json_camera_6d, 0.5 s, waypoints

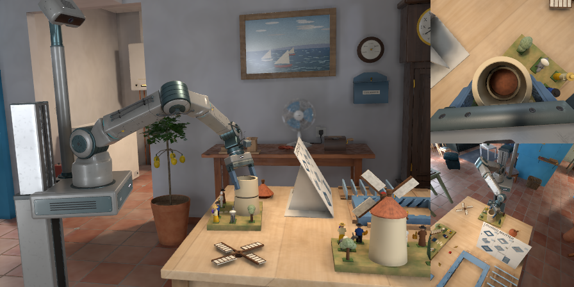R 124 161 1636, 30 93 -19, -77 12 -62, 90. Base. Camera 1347, -4 -99 -15
{"arm": {"position": [0.124, 0.161, 1.636], "rotation": [0.559, -0.333, -0.759, -0.773, 0.122, -0.623], "gripper": 0.090}, "base": [0.000, 0.000, 0.000]}

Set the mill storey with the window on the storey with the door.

{"arm": {"position": [0.125, 0.168, 1.637], "rotation": [0.557, -0.335, -0.760, -0.773, 0.126, -0.622], "gripper": 0.110}, "base": [0.000, 0.000, 0.000]}
